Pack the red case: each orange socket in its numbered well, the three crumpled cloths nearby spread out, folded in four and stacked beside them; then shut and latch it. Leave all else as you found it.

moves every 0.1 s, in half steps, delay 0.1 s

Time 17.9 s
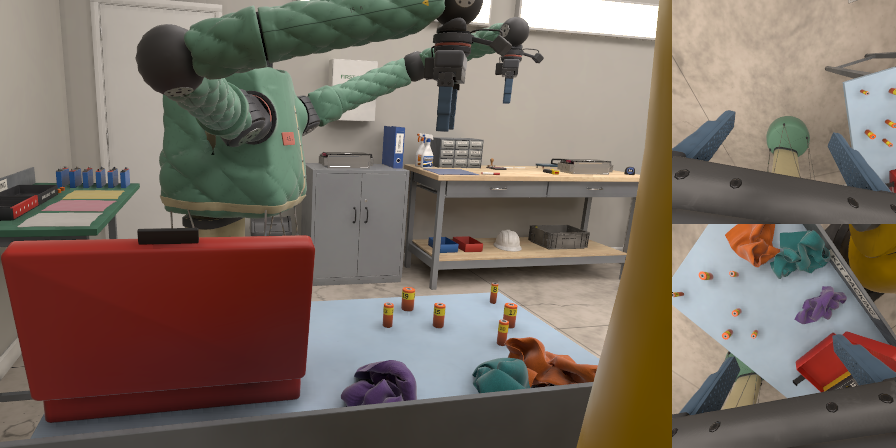C513 R544507476500600500466500406110e417481481 L643489661500600500466500406110e591454770

B537532423
B538532421
B537532423
B536532423
B537532422
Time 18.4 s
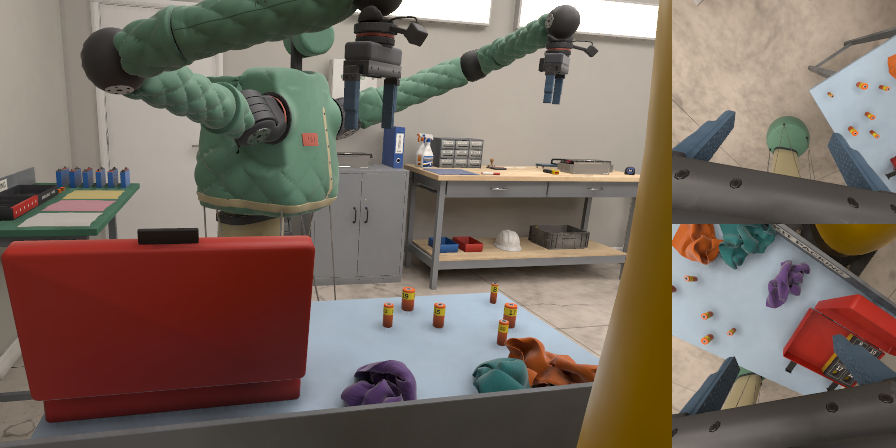C513 R508507460500600500440500420110e387481502 L656489608500600500440500420110e638454727

B536531426
B536531425
B534530427
B533529431
B532528434
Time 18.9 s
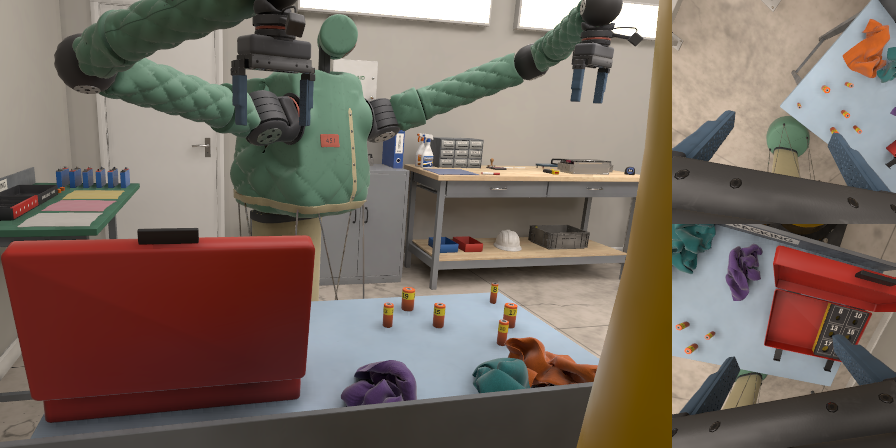C513 R469507456500600500420500440110e365481529 L653489556500600500420500440110e668454677

B529526437
B528525438
B526523445
B525522448
B522520452
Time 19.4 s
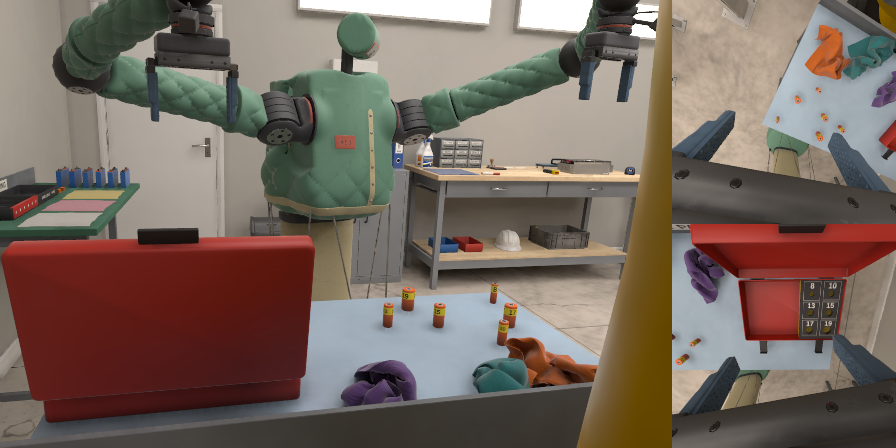C513 R438507460500600500408500460110e354481554 L639489517500600500408500460110e682454632

B520518457
B518516463
B515514468
B512512473
B510510478
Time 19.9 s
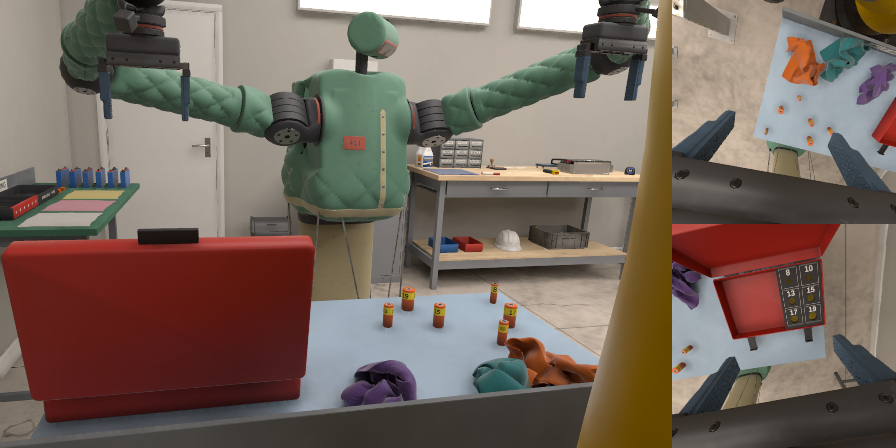C513 R418507467500600500403500474110e349481570 L626489491500600500403500474110e685454603

B507507484
B504504490
hold
hold
hold
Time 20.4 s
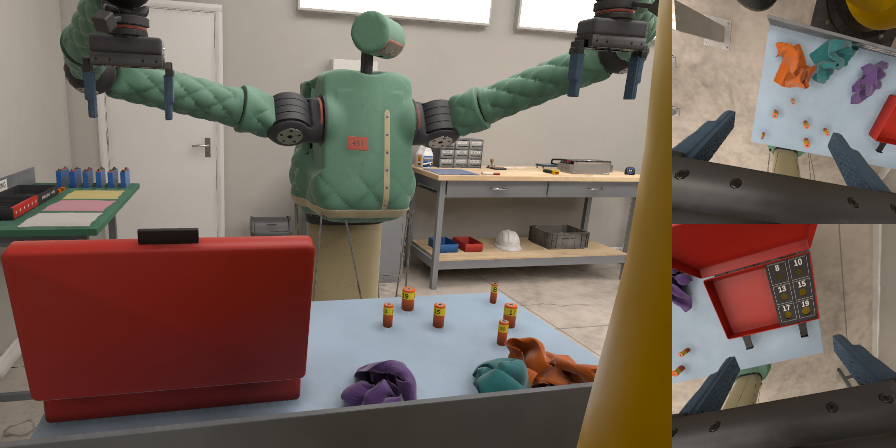C513 R414507468500600500403500478110e349481574 L622489487500600500403500477110e685454596

E495501
E475503
E444506
E410510
E381513
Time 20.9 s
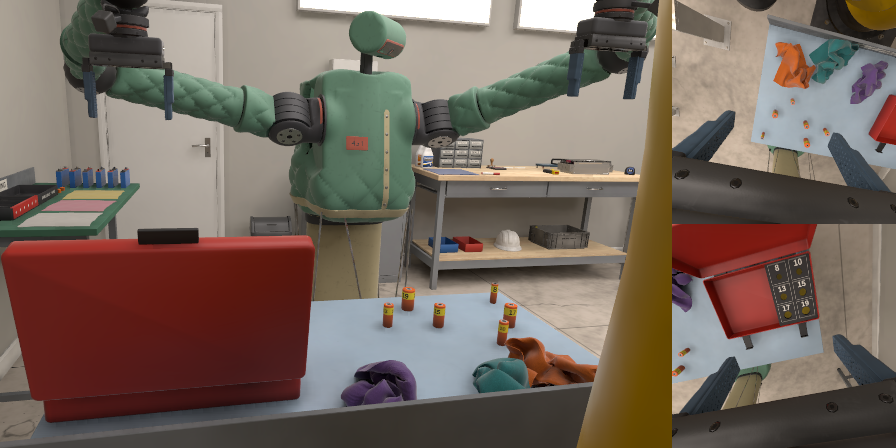C513 R414507468500600500403500478110e349481574 L622489487500600500403500477110e685454596

E363515
E357516
E364515
E383513
E415509
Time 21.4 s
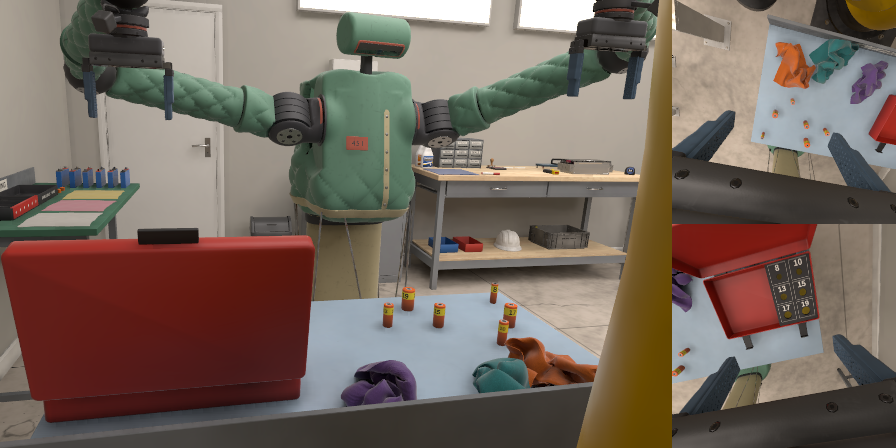C513 R414507469500600500403500478110e349481574 L622489487500600500403500477110e685454596

E450506
hold
hold
hold
hold
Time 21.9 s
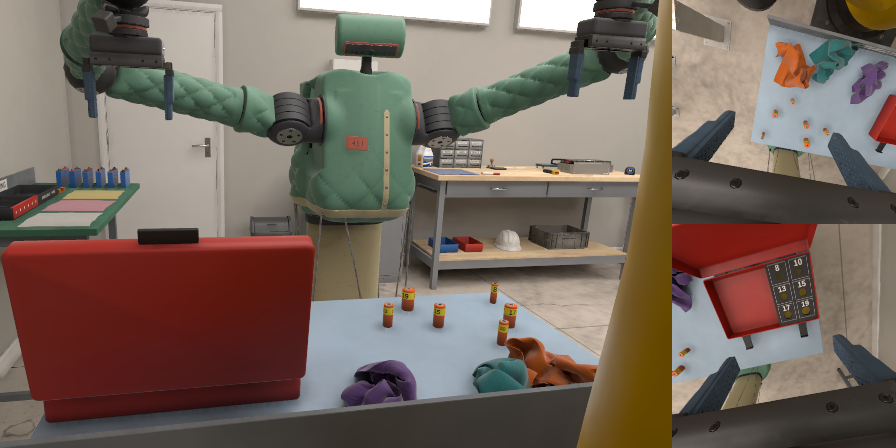C513 R414507468500600500403500478110e349481574 L622489487500600500403500477110e685454596

hold
hold
R511502509500500500460
R525508518500500500460
R542518530500500500460
R559528541500500500467
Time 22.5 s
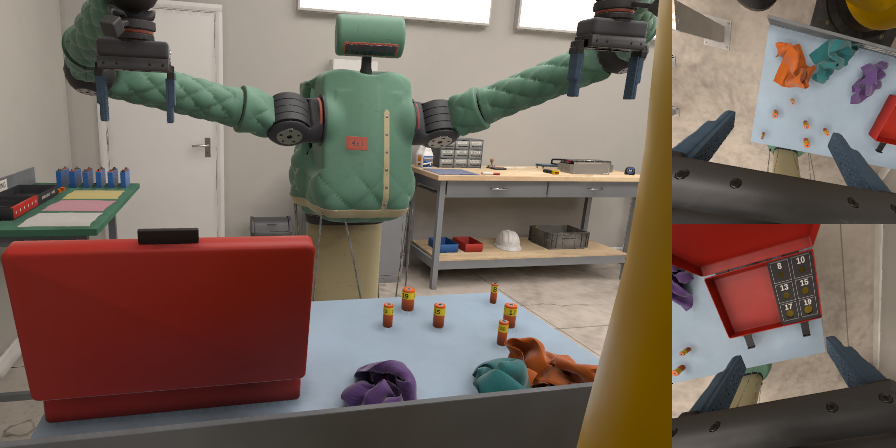C513 R419509472500600500403500477074e349482574 L622489487500600500403500477110e685454596

R570536550
R578538553e509496485
R580538553e512492483
R579538555e514492479
R581542557e516494475
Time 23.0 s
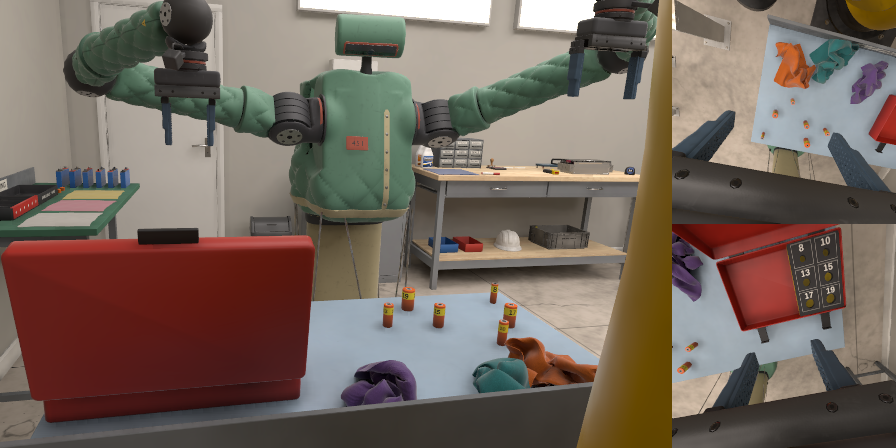C513 R441522487500600500403500478062e349482573 L622489487500600500403500477110e685454596

R579540555e519492472
R580540553e521490468
R580540553e525486464
R579540555e530484460
R579540555e532484457
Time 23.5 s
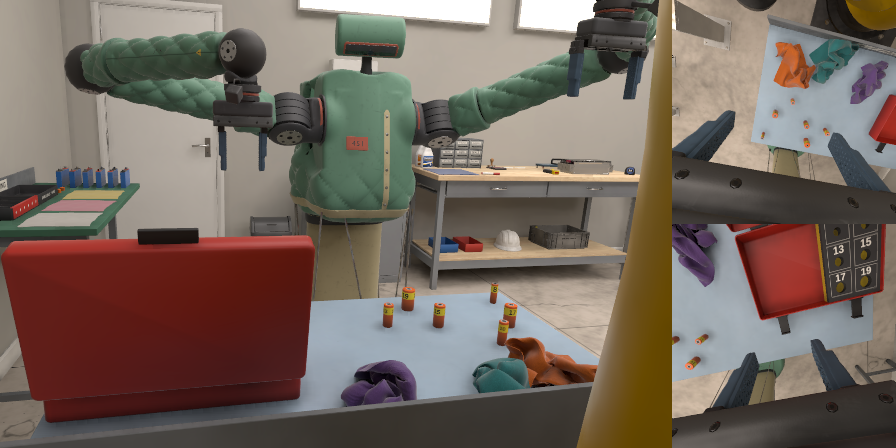C513 R460533499500600500403500478062e353480567 L622489487500600500403500477110e685454596

R580540553e536482453
R579540555
R581540555
R581540555
R580540553e562480437
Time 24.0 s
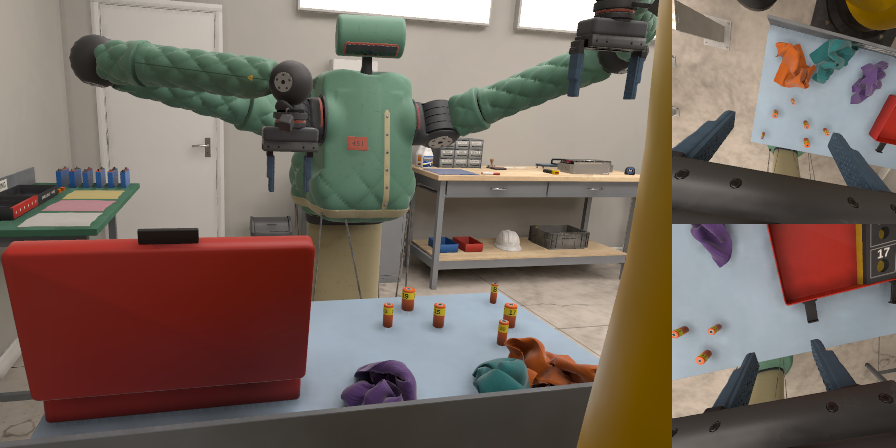C513 R482545513500600500403500478062e363476555 L622489487500600500403500477110e685454596

R579540555500502500500e564480435
R579540555e568484434
R579542555e578490431
R578540553e580492433
R579540555e586494431
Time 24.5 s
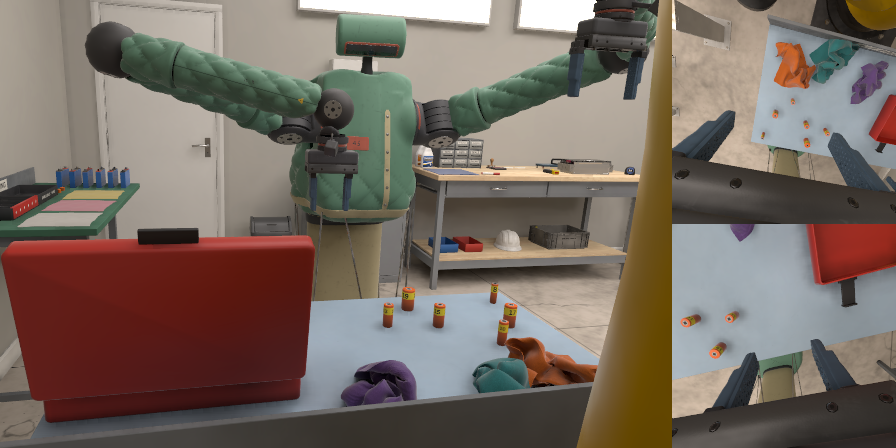C513 R506558529499600500402499479062e382471538 L623489487500600500403500477110e685454596

R578540553e594500432
R578540553e596502434
R579542555e604508435
R579540555e608512439
R579542555e612520442
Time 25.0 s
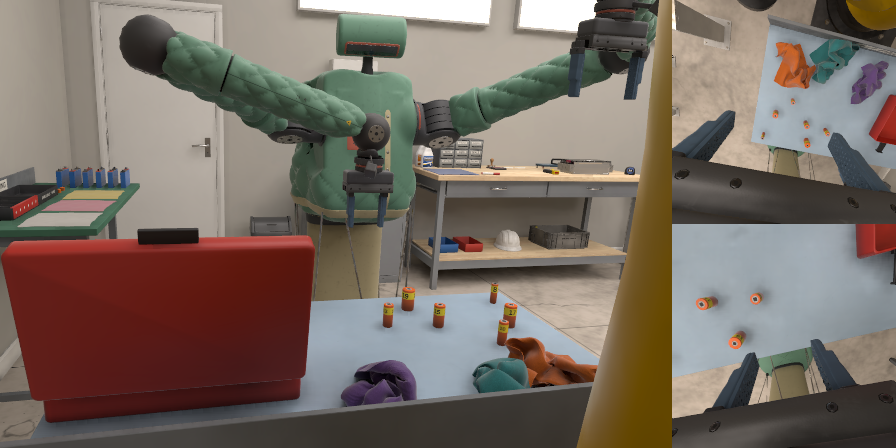C513 R525569542499600500402499478062e410470521 L623489487500600500403500477110e685454596

R576540553e611522450
R576542555e616526454
R575542555e618528460
R570538548
R561532541498500498500
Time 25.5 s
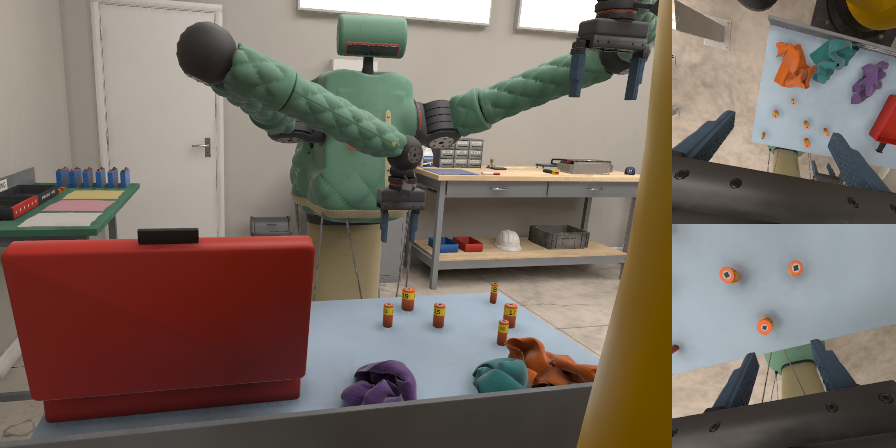C513 R546581556499600500402499478062e442475510 L623489487500600500403500477110e685454596

R541522532
R526514522
R509504511
hold
R498498502
